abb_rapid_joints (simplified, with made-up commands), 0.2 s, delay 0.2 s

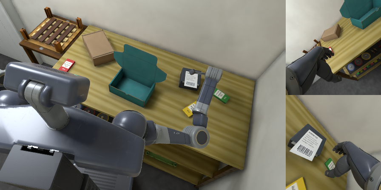R joints 70 71 -62 65 53 -65 -8, 556 -583 128, 0 -21 -98, 99 -16 4, 77, tips 16 1 124, 21 93 125, 4 93 125, -13 94 122, -27 93 107. L joints 101 47 -60 133 75 -95 -6, 335 300 161, 8 -3 -100, -94 34 -9, 79, tips 15 0 124, 21 -93 125, 4 -94 125, -12 -94 121, -28 -95 107. Torso joints 545. Base. Camera -188 -257 1053, 53 3 -85, 16 -99 7
T_ROB_R: MoveAbsJ [70.5,71.5,-62.0,65.0,53.4,-65.3,-8.1], v10, fine, tool0;
T_ROB_R: g_MoveTo 77.4;
T_ROB_R: Set_thumb [15.5,0.6,124.1];
T_ROB_R: Set_index [21.0,92.8,125.3];
T_ROB_R: Set_middle [4.5,93.1,125.3];
T_ROB_R: Set_ring [-12.6,93.7,121.8];
T_ROB_R: Set_little [-27.0,93.1,107.3];
T_ROB_L: MoveAbsJ [100.9,47.0,-60.1,133.0,75.1,-95.3,-6.3], v10, fine, tool0;
T_ROB_L: g_MoveTo 78.7;
T_ROB_L: Set_thumb [14.7,0.1,124.4];
T_ROB_L: Set_index [21.0,-93.4,125.0];
T_ROB_L: Set_middle [4.1,-93.7,125.1];
T_ROB_L: Set_ring [-12.2,-93.7,121.2];
T_ROB_L: Set_little [-27.8,-94.8,107.1];
Set_torso [544.6];
Set_base [0.0,0.0,0.0];

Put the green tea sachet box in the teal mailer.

T_ROB_R: MoveAbsJ [67.9,71.3,-62.3,57.3,48.4,-61.6,-4.2], v200, fine, tool0;
T_ROB_R: g_MoveTo 83.7;
T_ROB_R: Set_thumb [14.5,-2.4,124.1];
T_ROB_R: Set_index [21.0,96.8,125.3];
T_ROB_R: Set_middle [4.5,96.1,125.3];
T_ROB_R: Set_ring [-12.6,96.7,121.8];
T_ROB_R: Set_little [-27.0,95.7,106.2];
T_ROB_L: g_MoveTo 78.9;
T_ROB_L: Set_thumb [15.0,0.0,123.8];
T_ROB_L: Set_index [21.1,-93.3,124.8];
T_ROB_L: Set_middle [4.1,-93.9,125.1];
T_ROB_L: Set_ring [-12.1,-93.9,121.2];
T_ROB_L: Set_little [-28.1,-95.2,106.7];
Set_base [-0.1,0.1,0.0];
